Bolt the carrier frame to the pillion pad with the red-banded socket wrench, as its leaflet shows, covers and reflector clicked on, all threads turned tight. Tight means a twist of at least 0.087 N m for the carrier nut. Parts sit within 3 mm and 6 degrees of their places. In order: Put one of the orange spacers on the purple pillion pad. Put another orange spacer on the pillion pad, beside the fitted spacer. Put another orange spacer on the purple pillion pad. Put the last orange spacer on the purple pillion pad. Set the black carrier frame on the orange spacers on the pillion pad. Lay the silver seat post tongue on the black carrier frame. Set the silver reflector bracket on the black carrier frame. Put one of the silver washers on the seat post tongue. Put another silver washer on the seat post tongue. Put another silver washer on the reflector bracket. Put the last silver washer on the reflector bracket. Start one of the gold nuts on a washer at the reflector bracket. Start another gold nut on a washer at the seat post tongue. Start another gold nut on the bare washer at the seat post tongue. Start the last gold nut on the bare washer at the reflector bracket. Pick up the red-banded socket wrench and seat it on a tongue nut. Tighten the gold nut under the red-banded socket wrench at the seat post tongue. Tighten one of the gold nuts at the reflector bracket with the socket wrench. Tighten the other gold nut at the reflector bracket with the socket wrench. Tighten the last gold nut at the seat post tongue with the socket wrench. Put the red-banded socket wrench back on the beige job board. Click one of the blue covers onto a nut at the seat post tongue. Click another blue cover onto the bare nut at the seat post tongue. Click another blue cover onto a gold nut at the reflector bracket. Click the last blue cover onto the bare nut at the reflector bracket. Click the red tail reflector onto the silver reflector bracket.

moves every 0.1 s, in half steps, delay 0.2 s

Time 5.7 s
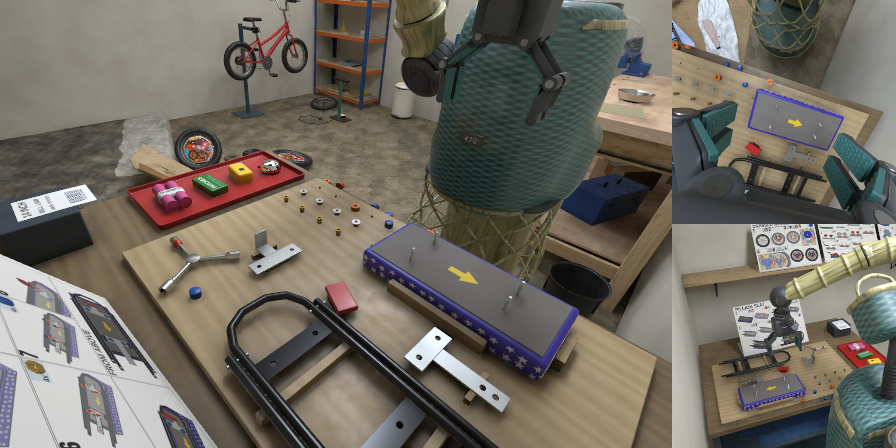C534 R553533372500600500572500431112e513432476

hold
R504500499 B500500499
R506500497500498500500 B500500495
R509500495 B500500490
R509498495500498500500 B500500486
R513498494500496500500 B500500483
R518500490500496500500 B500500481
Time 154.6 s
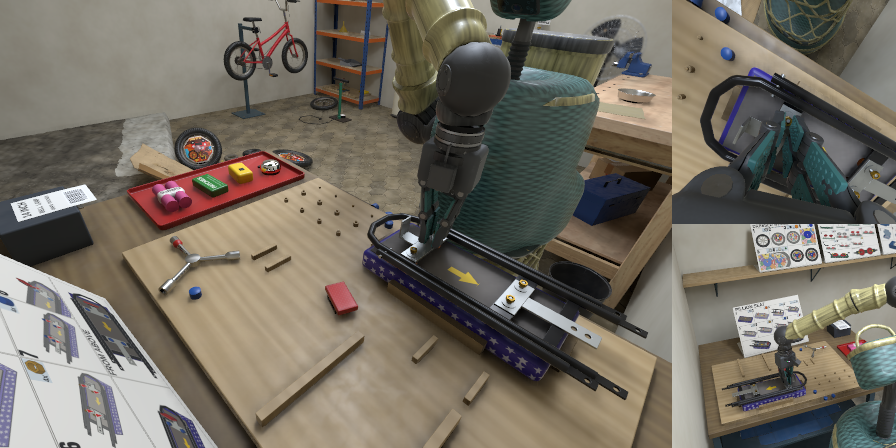C534 R544581368500600500583500444009e523469473

R498502502500524500500
R498502502500532500500
R497502504500536502500
R497502504500536502500
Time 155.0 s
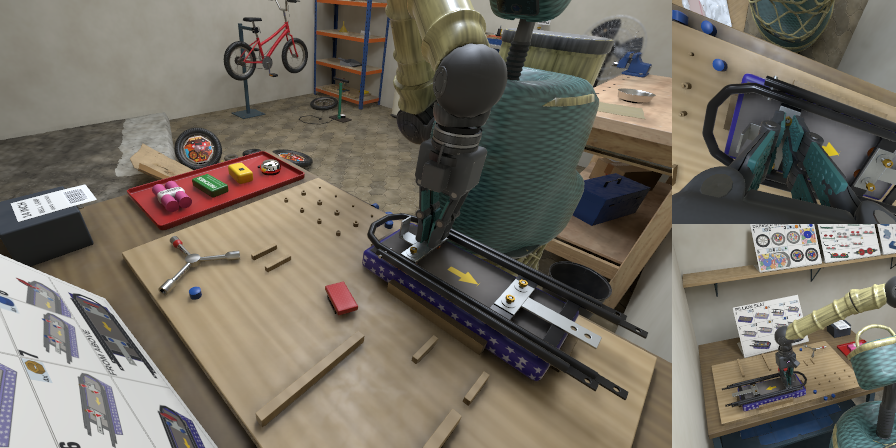C534 R543582368501600500572499430009e526468473

R497502504500536500500
R497500504500534500500e528492500
R500498502502522502500
R500494500
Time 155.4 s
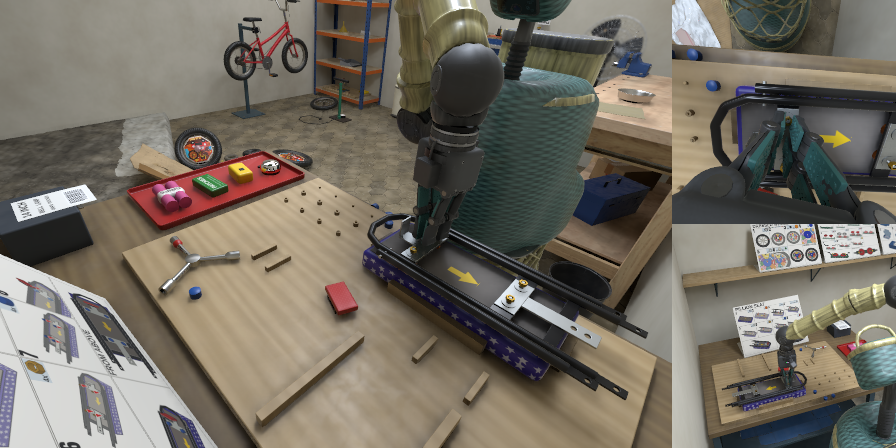C534 R543582369501600500550499413009e534465473

R500494498500500500500
hold
hold
R500498500
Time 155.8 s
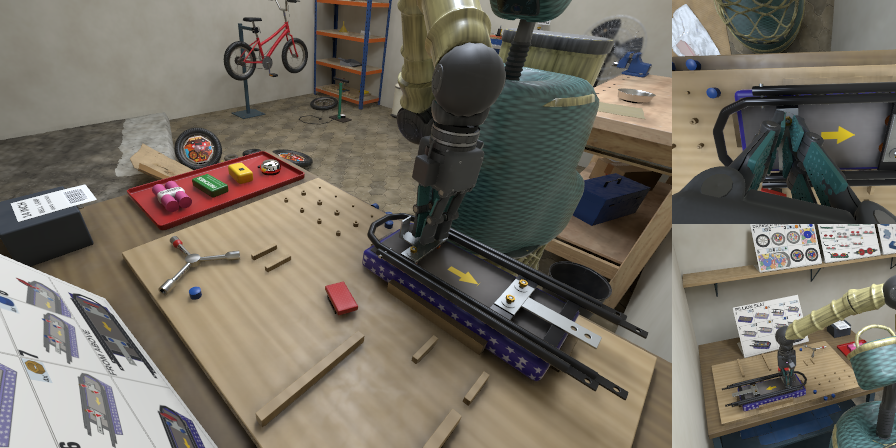C534 R543582369500600501544500410009e537465473

R500498500500500500510
R500498498500500500508
hold
hold
R500496502
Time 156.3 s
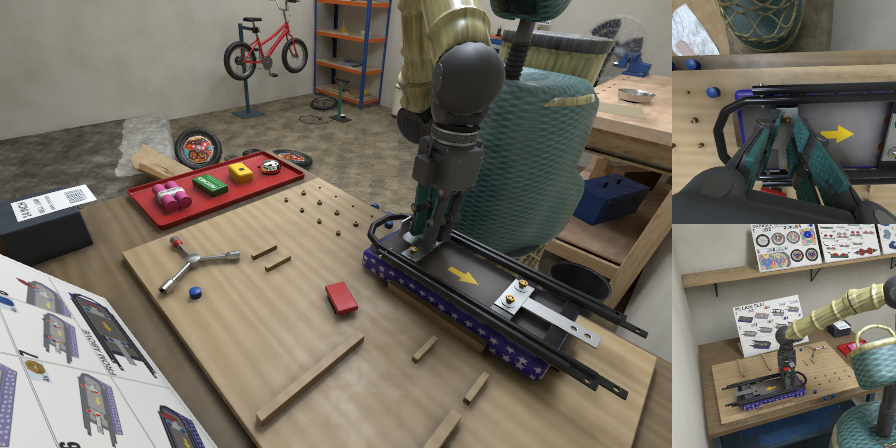C534 R543581369500600500544500410018e537465473

R500480502
R498462500500500500509
R486448500499506504500
R470444500501514508500e520488519
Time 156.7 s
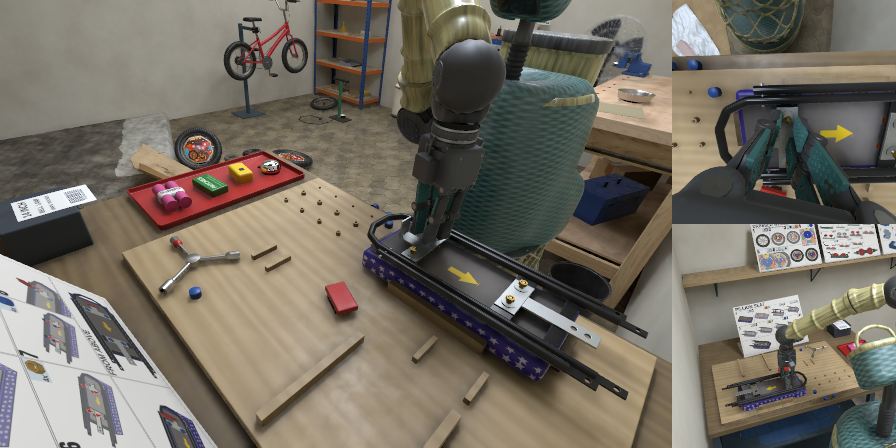C534 R542580369500600500544500410017e537464474

R443462500502520514500
R419482499503526519500
R411494498505528521500e531500478
R409498497505530523500e501508478
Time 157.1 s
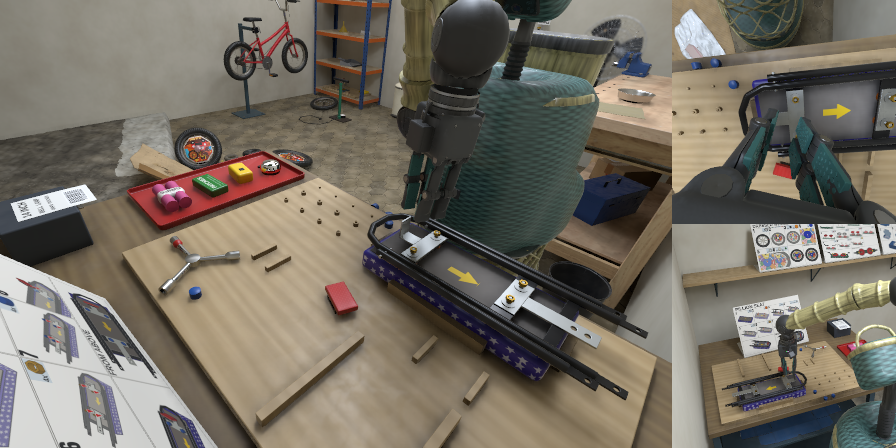C534 R535569369494600501536503407027e541462477

R409502499503530523500e499510476
R409502499503530521500e512510469
R411500498503530523500e494514469
R409502497503528523500e491516466
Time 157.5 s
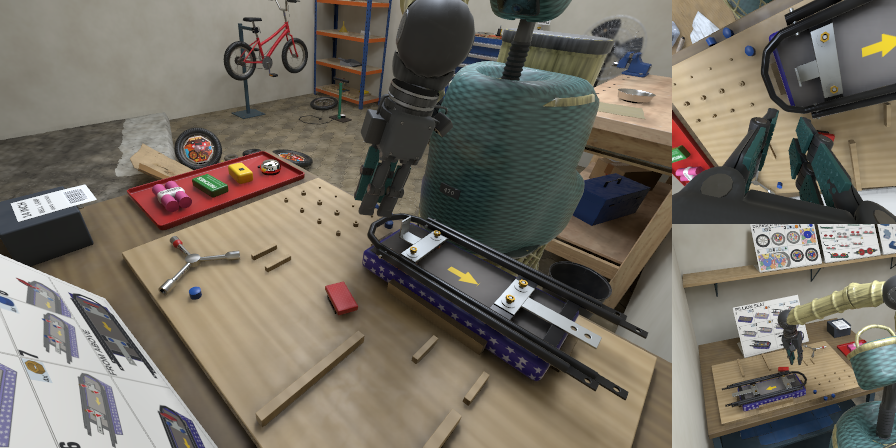C534 R515569369480598507513510401027e543463473

R407512501505528523500e487520462
R413518500505530523500e480524459
R415522498503530523500e484528453
R413526498503528523500e472532456
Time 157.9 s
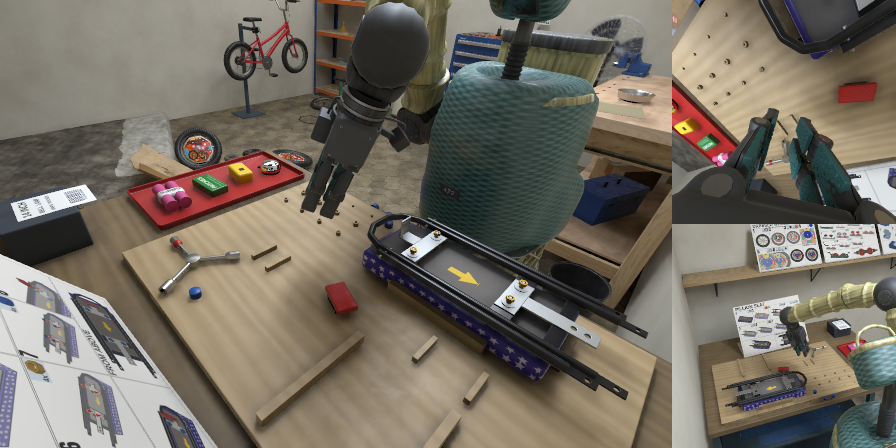C534 R495569369467593516489513401027e541467466

R415528498503528523500e475536450
R413530498503530523500e483538445
R415530500503530523500e466544451
R415528500503528521500e462546452
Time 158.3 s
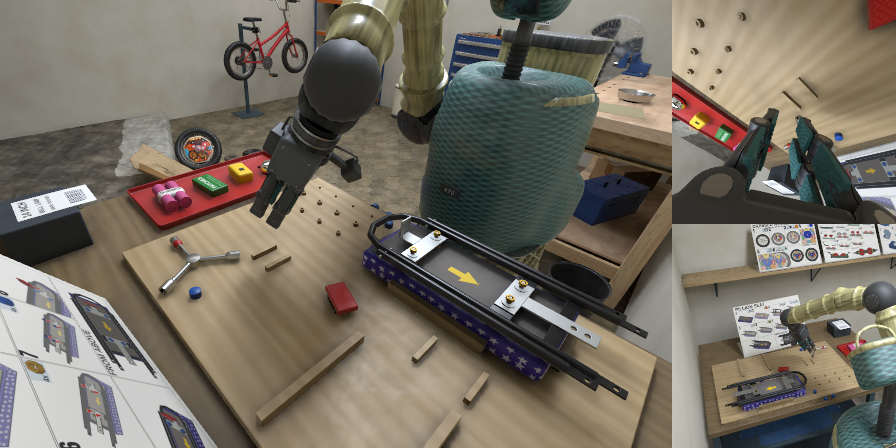C534 R476574369457586527465512407027e535473456

R417528501503528521500e477548446
R426526498503526521500e468550451
R434524497503522519500e454548465
R437522501504520517500e464544469
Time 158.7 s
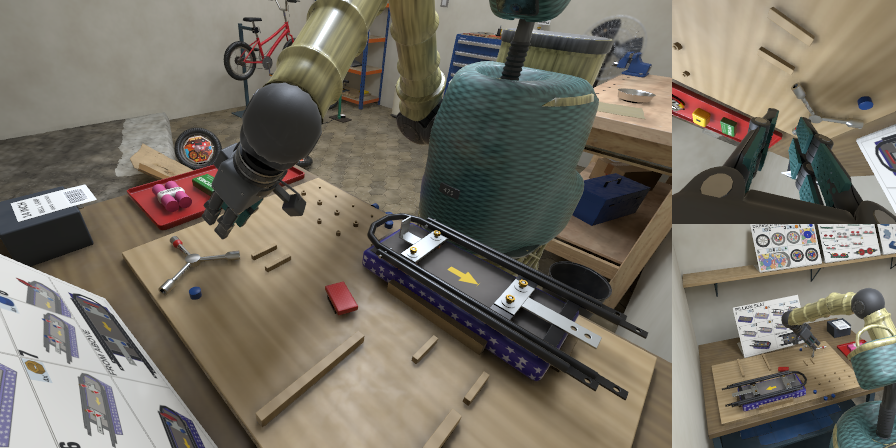C534 R457581369452579540443507418027e528483445

R451518501502516512500
R466514497501510508500
R474510498
R480508501500500502500
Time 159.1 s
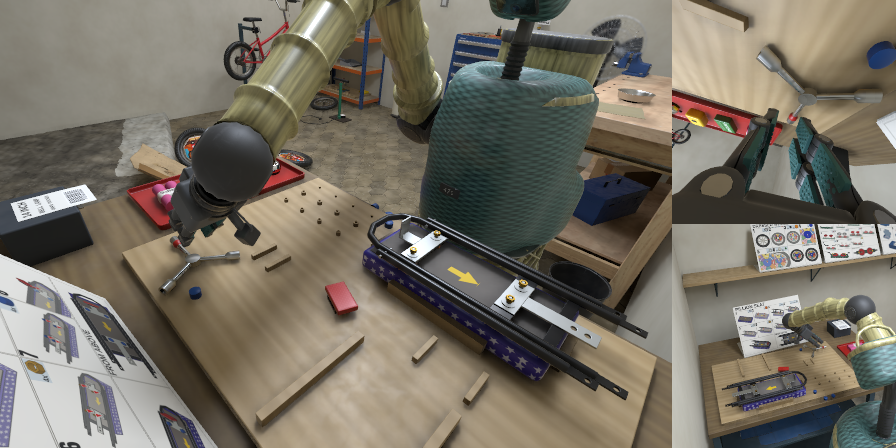C534 R443585369451572549430501428027e520493438

R490506501
hold
hold
hold
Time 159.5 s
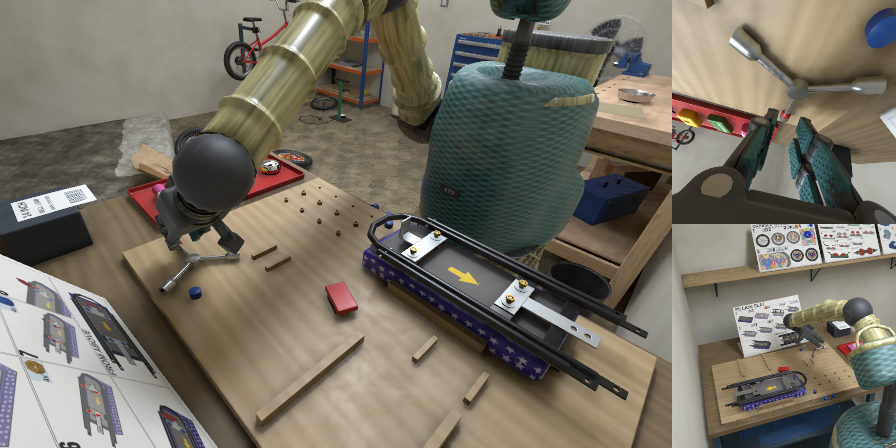C534 R439587369450571550429500430027e519496436

R499510504500500500492
R497520506
R495524503
R498520502
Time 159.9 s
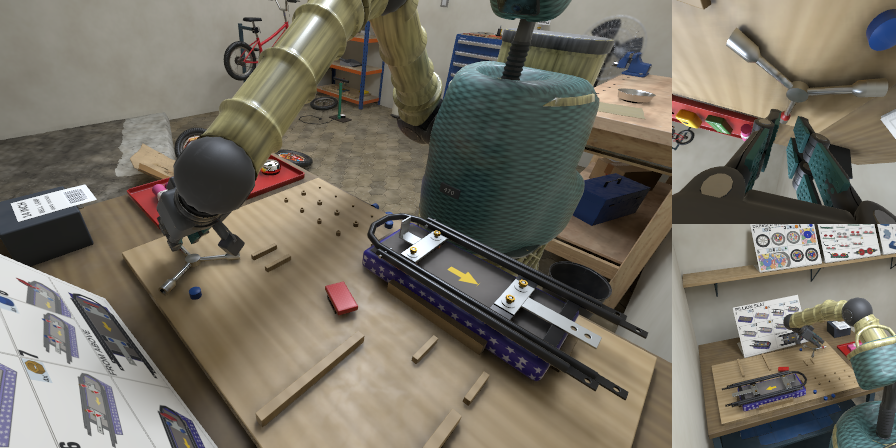C534 R439589369450571550429500430018e519496436

R500514502
R500510502
R500506500
R500502500502502500500
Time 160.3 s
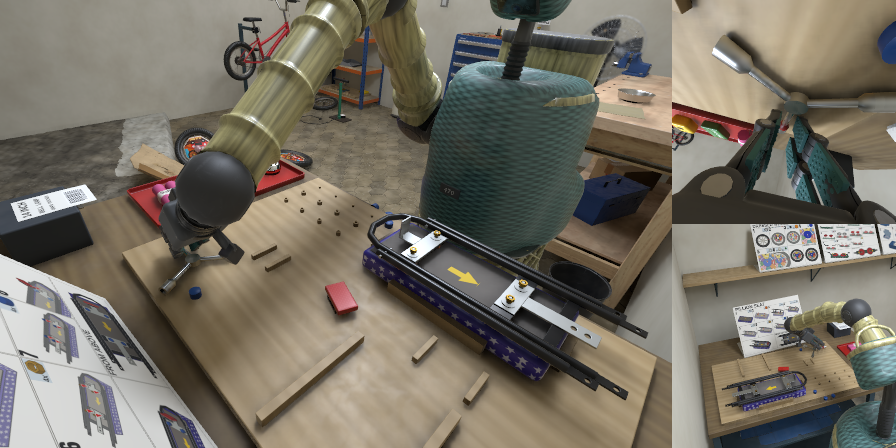C534 R438593369450571550429500430019e518498435

R500500500502502500482e492504501
R500500500500500500500e491500505
Re497500504
R502500500
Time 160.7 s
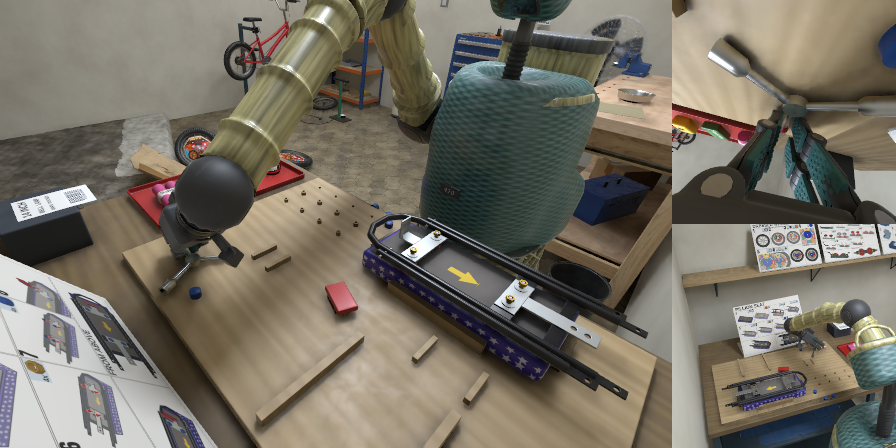C534 R438594369451570551429501430008e517498434

hold
hold
R502482500
R502460500
R502440500
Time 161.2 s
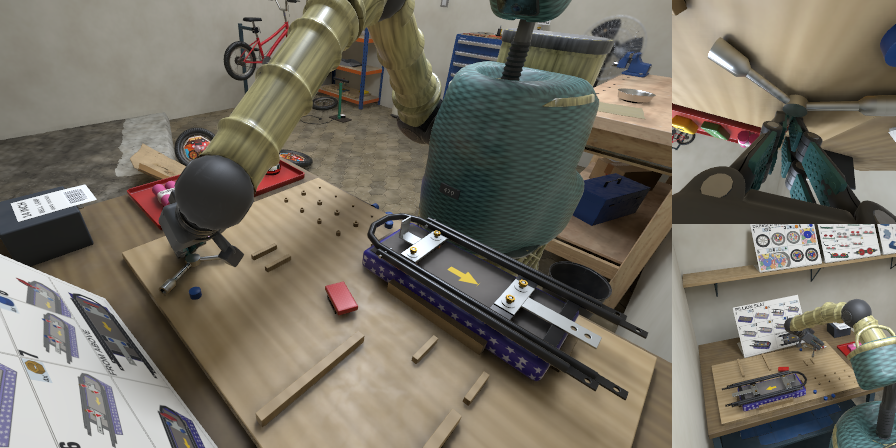C534 R438594370451570551429500430007e517498435

R500428500e505476521
R500416500499498494500
R506410499496496487500
R531424492493492481500
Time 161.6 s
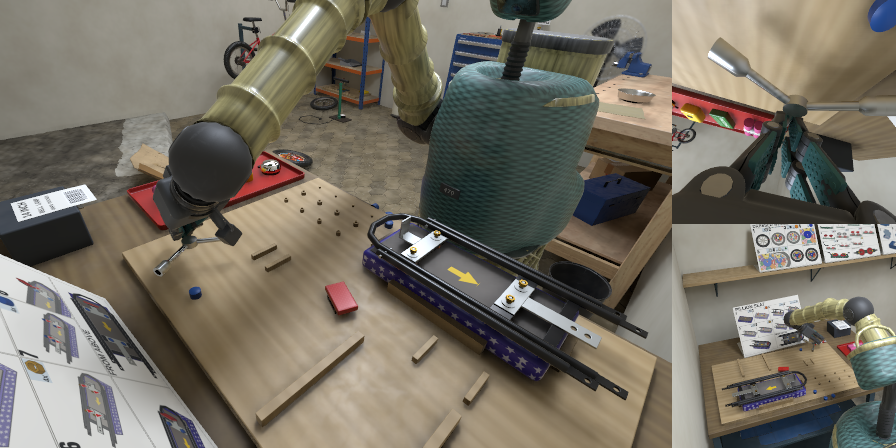C534 R438582369450571551429500430007e519494438

R559448482489488474500e494468542
R578474477488488470500e491474539
R586492474488488468500e489482533
R591500470488486468500e488488527
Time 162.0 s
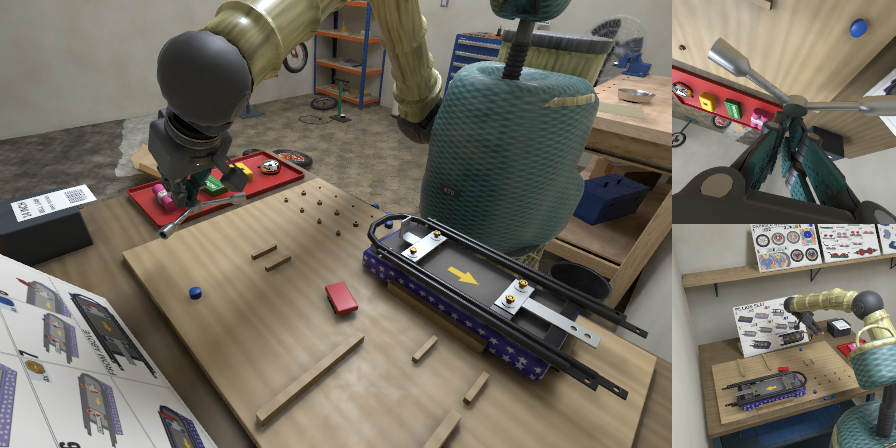C534 R443567368456578545433505426007e519487446

R593504471488486468500e486490524
R593504473488488468500e483494522
R591502472488488468500e479498519
R593502471488486468500e477500517
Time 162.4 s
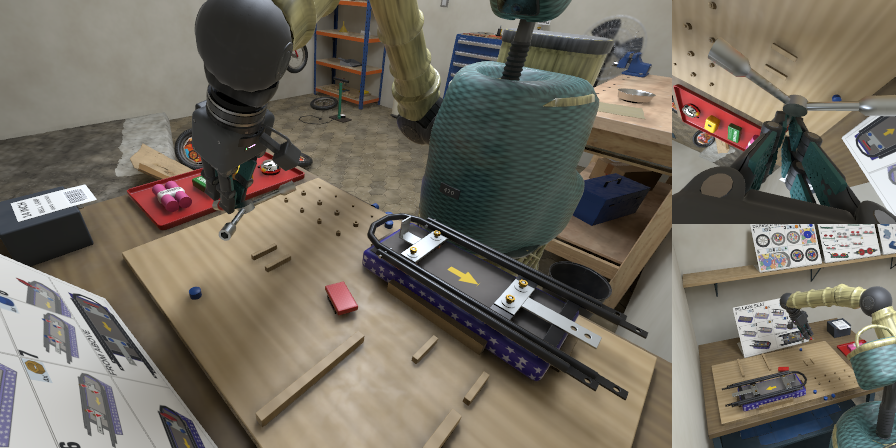C534 R465565361474591533444514418007e517483453

R593502471488486468500e476504515
R593502471488488468500e474508511
R593504473488488468500
R593504473489488466500
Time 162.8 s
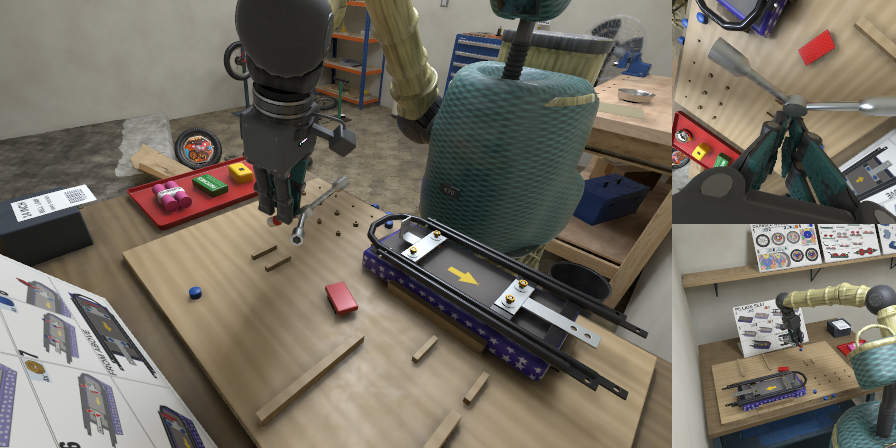C534 R485565355493597523457517411007e513483456

R593502471489488466500
R593502471486486468500e468522500
R593502473486486468500e466524497
R593502473488488468500e469526492
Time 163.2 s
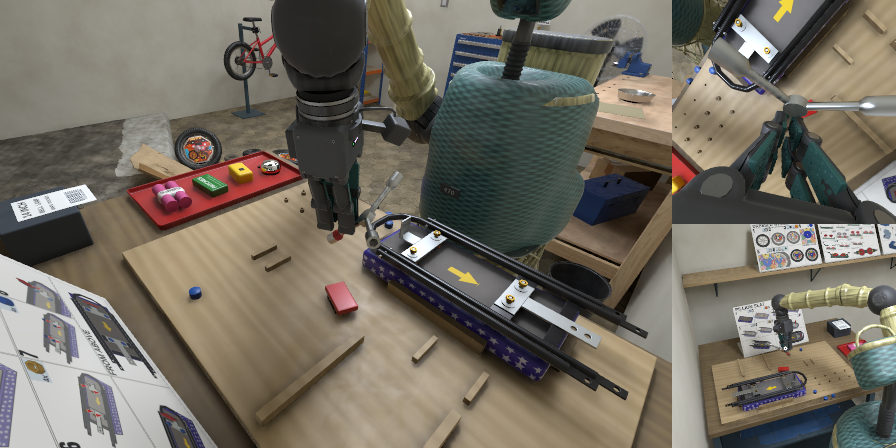C534 R506565348514598515470518406007e509485457

R595502471488488468500e470530486
R595502471489486466500
R593502473489486466500
R593502473488488468500
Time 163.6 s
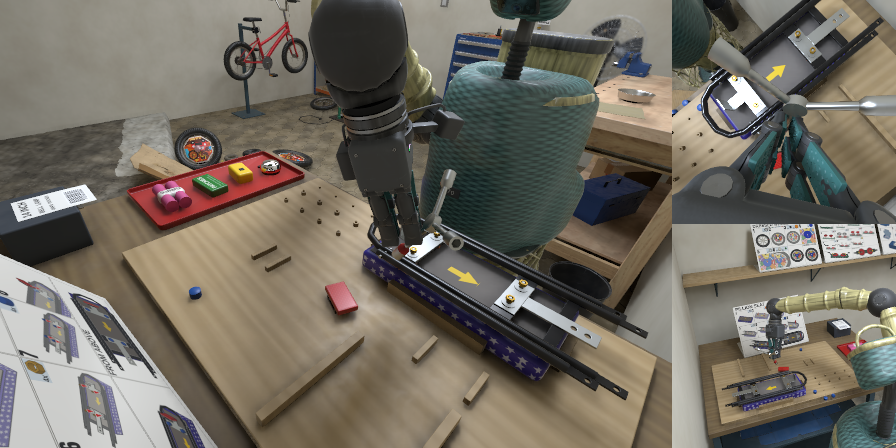C534 R526565342535593508484515402007e503490455

R593502473488488468500e473544474
R586502474490488470500e474546472
R576504476490490472500e478544471
R568510479491492475500e482542473
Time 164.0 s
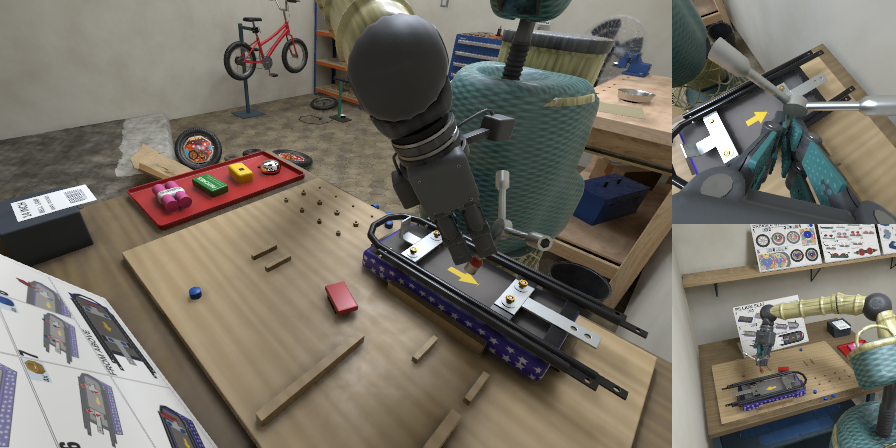C534 R544565337552585505496509401007e498498450

R557518484493492479500e485542474
R540524487496494487500e489534478
R527526494499498494500
R517522496
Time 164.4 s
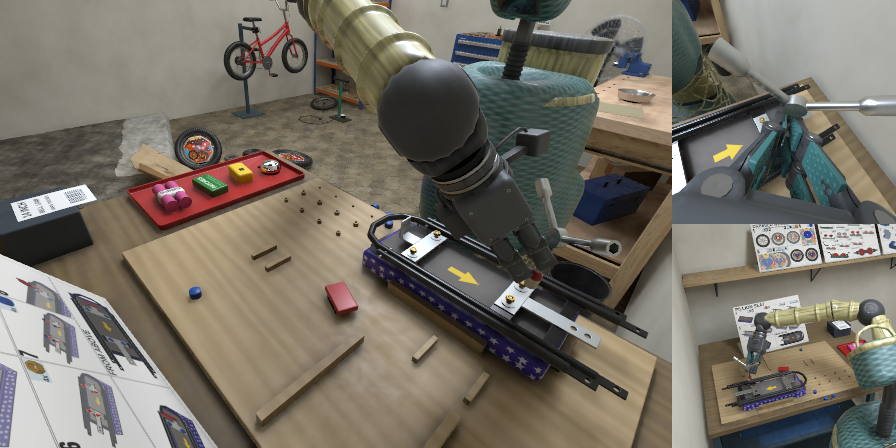C534 R561566331568573505505501400007e495506444

R508516497
R504508499
hold
hold
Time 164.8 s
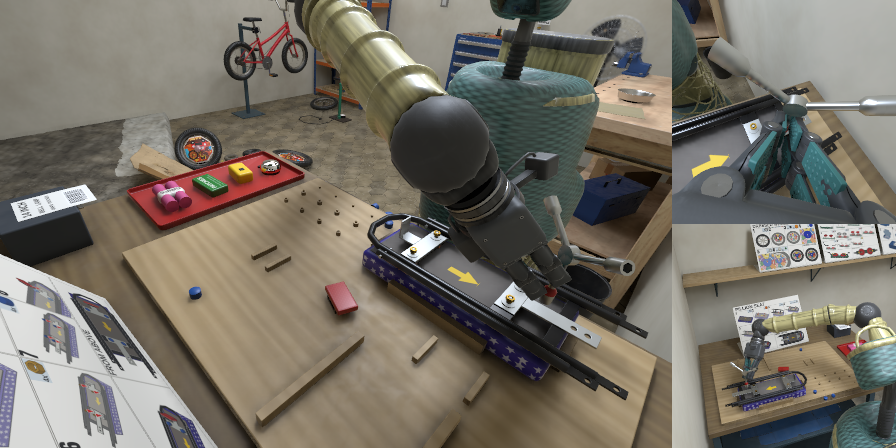C534 R565571330570571505506501400007e494510442

hold
R499500510
R497502520
R496502526
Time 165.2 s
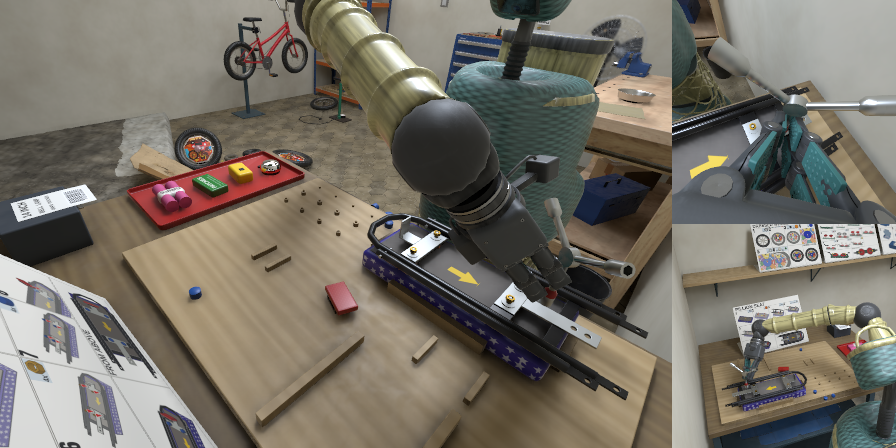C534 R565572330570571505506501400007e495510441

R496502528
R498502530
R498502528500498500500
R496504526
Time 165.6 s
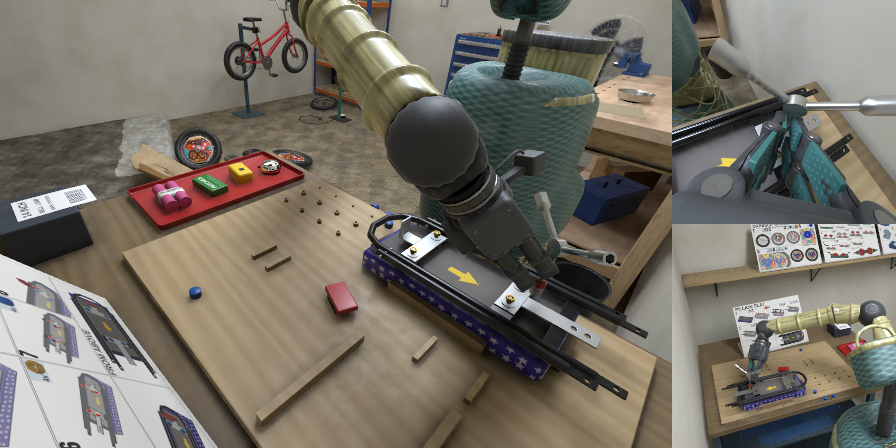C534 R565572335570571505506500400007e492508446

R497506522
R498506512
R499508504
hold
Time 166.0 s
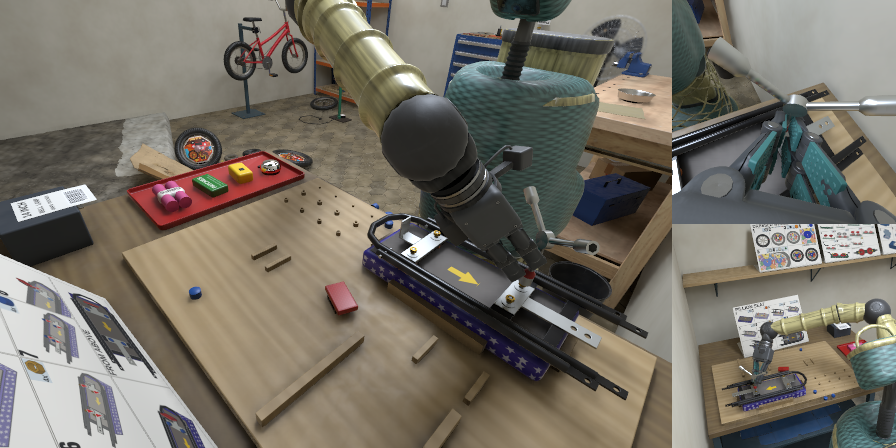C534 R564573341570571505507500400007e490506450

hold
hold
R500502500
R500506500
R500506500
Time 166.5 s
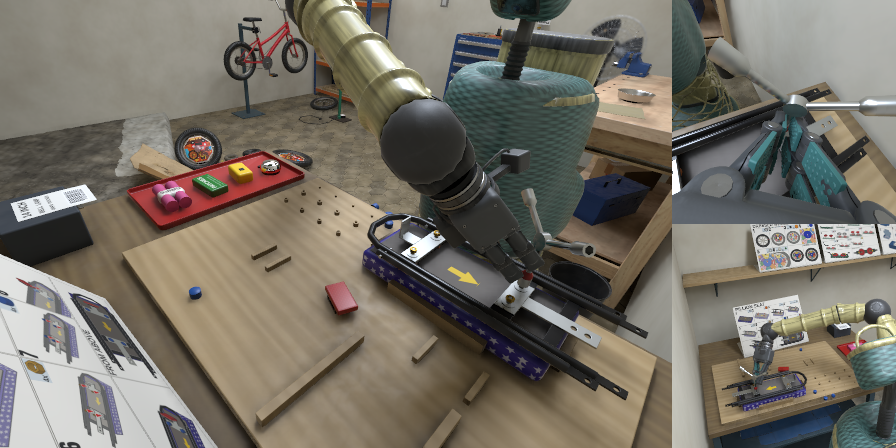C534 R564574342570571505507500400007e489507450

R500504500
R500502500
hold
hold
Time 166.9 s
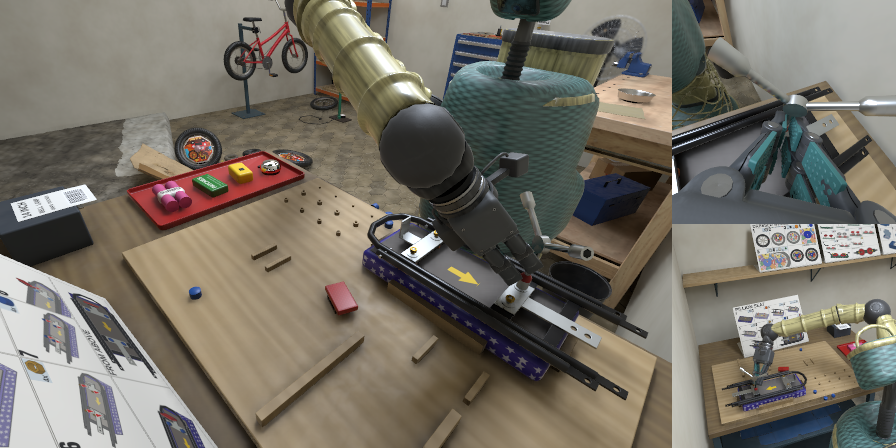C534 R564576342570571505507500400007e489507450

R500500500500500500517
hold
hold
hold
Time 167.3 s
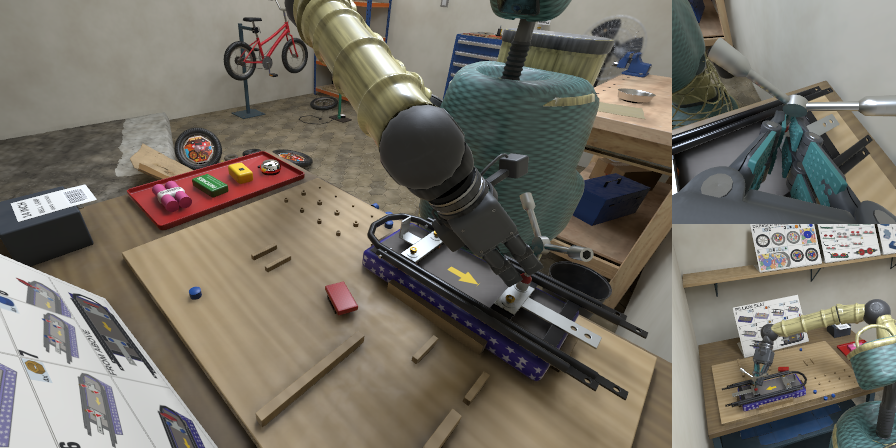C534 R564576342570571505507500400015e489507450

hold
R488496500495490503500e496508497
R476492499491480507500e499508494
R470492498486470512500e506504487
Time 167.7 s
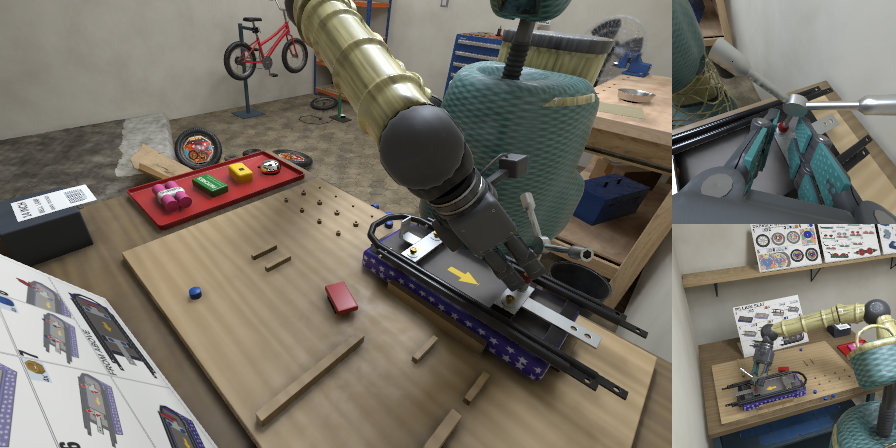C534 R564576342570571506508500400024e489507450

R474490498484460516512e514500484
R478484501481456518500e521496483
R482478499481456518500e522492485
R490474501481456518500
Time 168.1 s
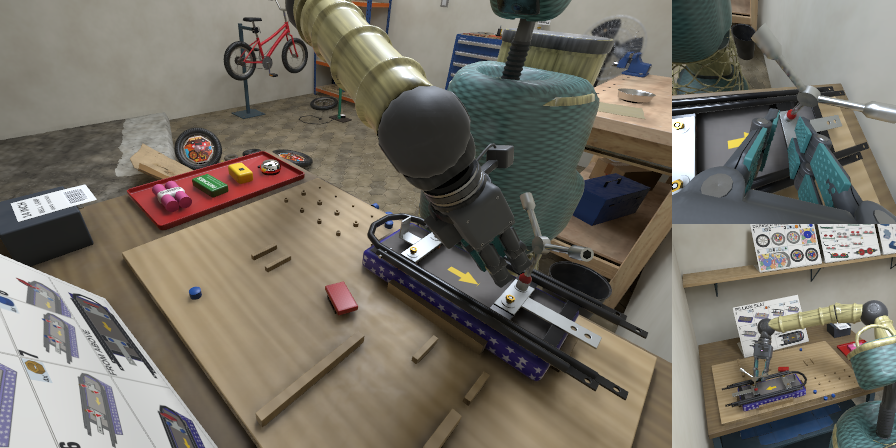C534 R558574341560579514533491406027e490508447

R496472501479456517500
R498472500479456517500
R498472500481456518500
R500470500481456518500e523484495
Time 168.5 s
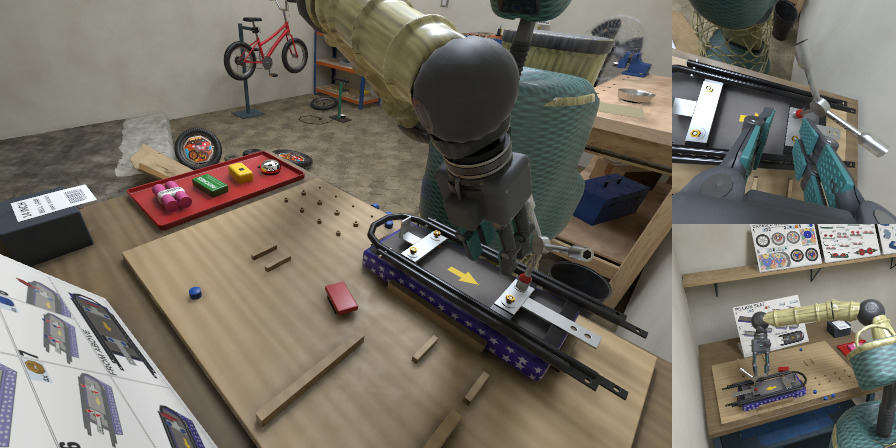C534 R555568341544588518564484425036e495505445

R502470500482456516500
R502472500482456516500
R504472501481456518500
R514476500481458518500e519478507
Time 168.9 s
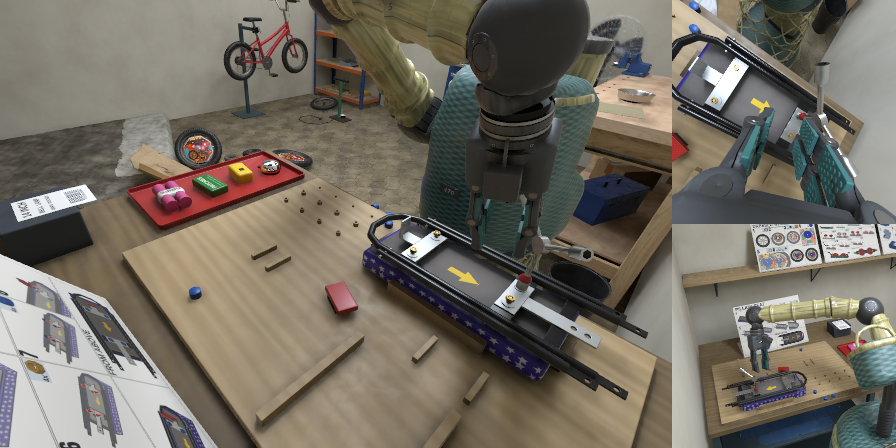C534 R555562341528594518585484449036e500501444

R518480501481458518500e515480508
R522486501480456515500e515480510
R528492502482458516500e515482510
R538496503486470512500
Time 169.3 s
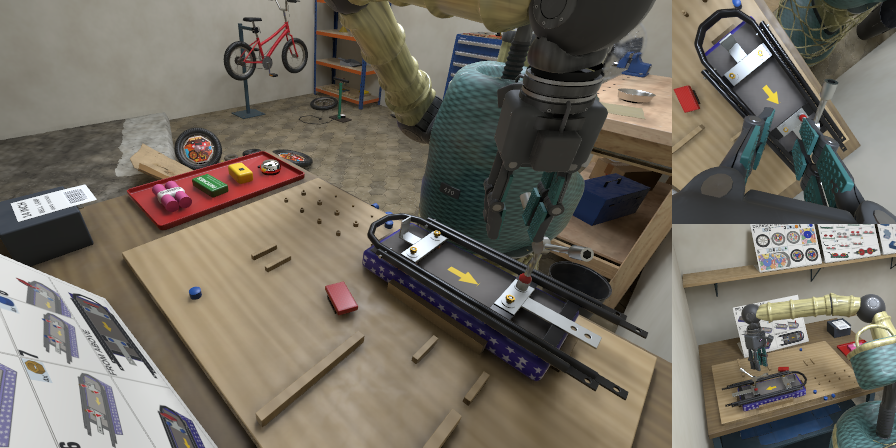C534 R558556341508599508599493487036e505496446

R546502502493484507500
R544512504498494502500
R534520503498498500500
R518522501
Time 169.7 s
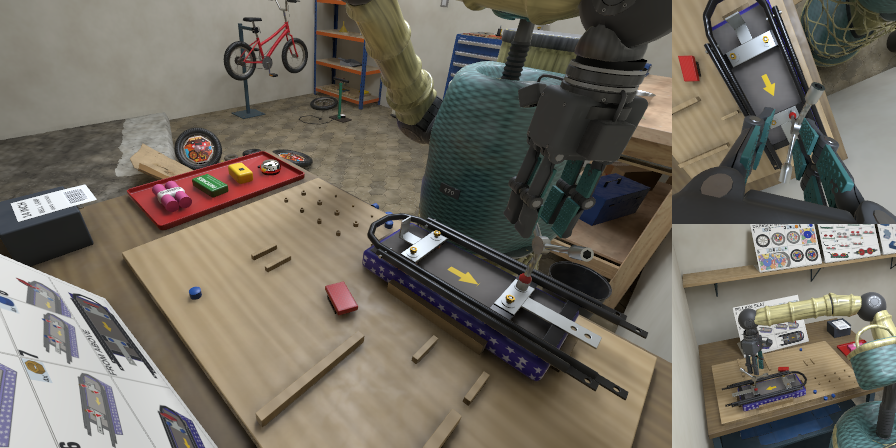C534 R565556342500600501600500506036e509493447

R508520501
R502512500e493508495
hold
hold
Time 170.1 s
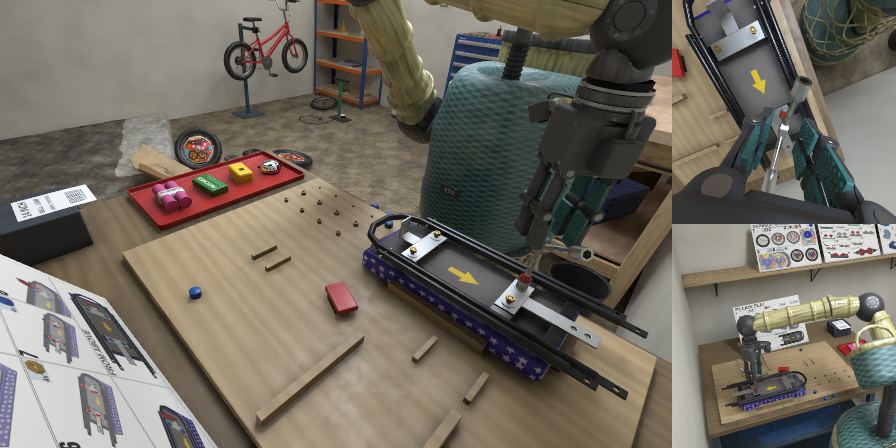C534 R570561342500600500600500507036e511493445

hold
R502512500500500500484
R500526498
R500526498502500500500
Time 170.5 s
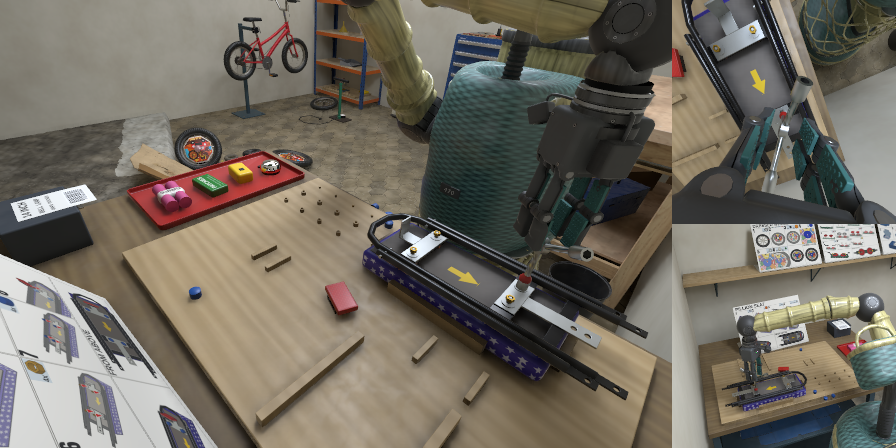C534 R570561342500600500600500507036e510493445

R500518500
R500510500
hold
hold
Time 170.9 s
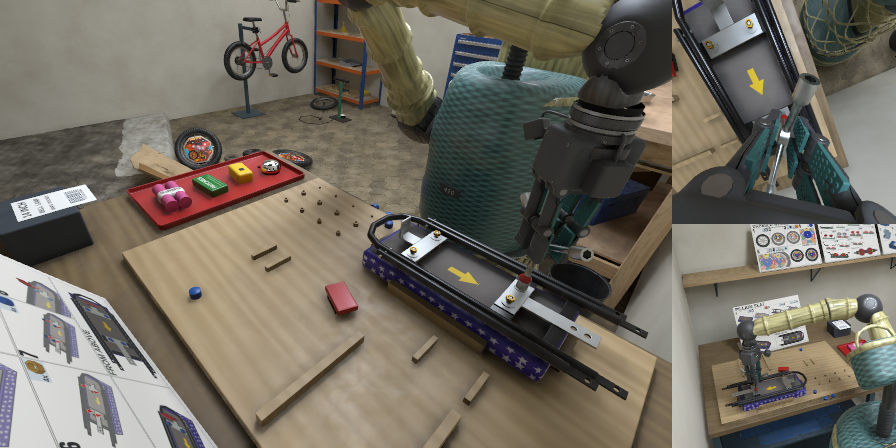C534 R570566342500600501600500507020e510495444

hold
R502498500500500500489
hold
R500500500
hold
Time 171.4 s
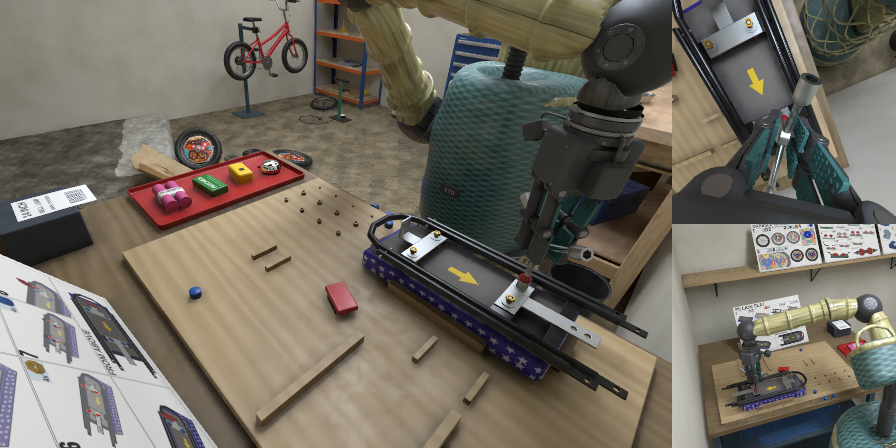C534 R570566342500600501600500507014e510495444

R500500500500516500500
R500500500500546500497e517480508
R502500500500576502500
R502500500500600502500e552454519
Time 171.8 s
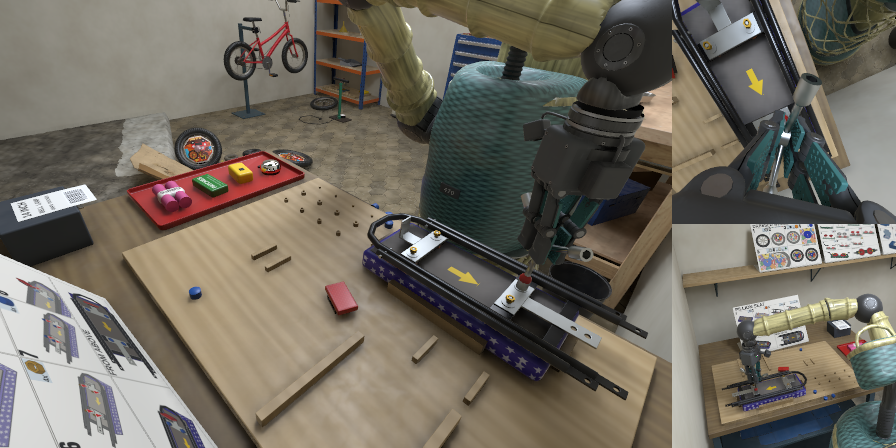C534 R570566342500600501600500502011e510494444

R502498500500610502500
R500498500500614502500e568452522
R500498500500616502500
R500498500500614502500e580456517
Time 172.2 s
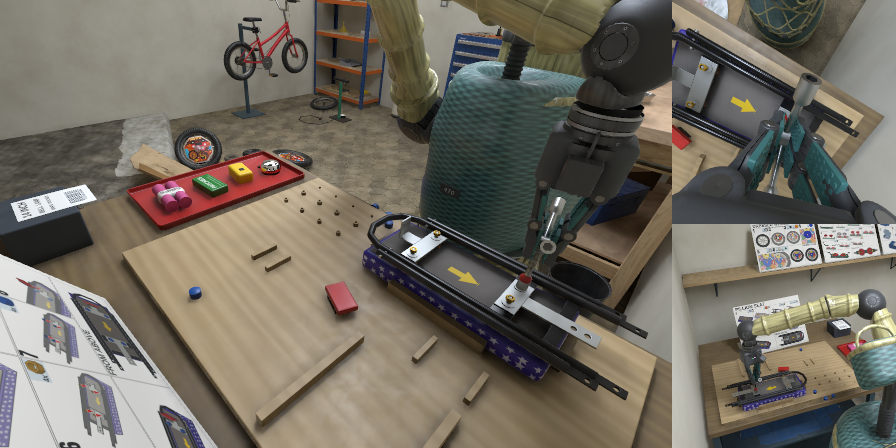C534 R570566342500600501578500437011e521485448

R500498498500614502500
R500498498500614502500e589464514
R500498500500604502500e557478510
R500498500500588502500e536488505
